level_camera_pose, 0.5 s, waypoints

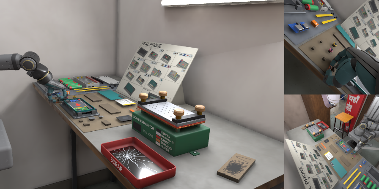R -353 354 1097, 0 100 0, 84 0 54, 6, tips 15 26 91, 15 52 93, 5 37 62. Base. Camera 353, 1 26 96, 100 -4 0
R412588524500600500584500554006t500500500i500500500m500500500 B500500500

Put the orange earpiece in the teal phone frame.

R412589524500600500584500554005t500499499i500498498m500500497
